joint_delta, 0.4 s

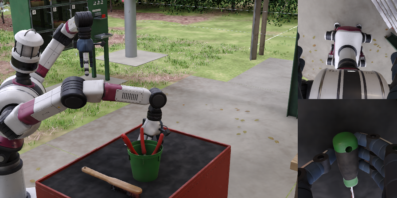R joints 147 24 23 55 143 85 -31, 695 -390 22, -12 -8 -99, -82 -56 14, 27, tips 0 -24 144, 23 16 146, 0 21 146, -23 22 146. L joints 161 16 88 81 139 108 -18, 457 35 276, 0 0 -100, 0 -100 0, 126, tips 0 76 145, 23 -74 147, 0 -74 147, -23 -74 147. Torso joints 108. Camera 471 -1799 777, 14 93 -34, 99 -16 -1

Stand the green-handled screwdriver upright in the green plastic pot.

R508492510468503535487485t500527488i500485494m500484495r500485495 L500500500501500500500500
